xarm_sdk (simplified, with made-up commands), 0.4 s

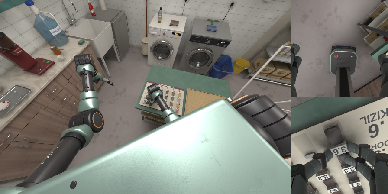R 464 -251 42, 11 -8 -99, 84 54 5, 20, tips 0 -19 146, 12 20 147, -12 15 146. L 615 92 251, 0 0 -100, 0 -100 0, 126, tips 0 75 145, 12 -74 147, -12 -74 147. Base. Head -24 60. Camera 116 -28 829, 45 -20 -87, -41 -91 0
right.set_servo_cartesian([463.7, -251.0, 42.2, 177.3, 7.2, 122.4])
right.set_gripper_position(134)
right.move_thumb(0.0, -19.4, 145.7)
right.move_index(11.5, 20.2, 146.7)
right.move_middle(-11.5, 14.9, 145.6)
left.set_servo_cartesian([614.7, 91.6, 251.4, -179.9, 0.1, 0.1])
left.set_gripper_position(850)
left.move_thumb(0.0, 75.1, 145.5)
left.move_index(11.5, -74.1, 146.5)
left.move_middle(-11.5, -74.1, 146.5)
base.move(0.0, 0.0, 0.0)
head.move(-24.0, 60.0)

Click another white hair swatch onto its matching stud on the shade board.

right.set_servo_cartesian([463.1, -250.2, 37.4, 177.3, 7.2, 122.5])
right.set_gripper_position(36)
right.move_thumb(0.0, -17.4, 144.7)
right.move_index(11.5, 15.2, 145.8)
right.move_middle(-11.5, 16.2, 145.8)
left.set_servo_cartesian([614.5, 91.6, 251.4, -180.0, 0.1, 0.1])
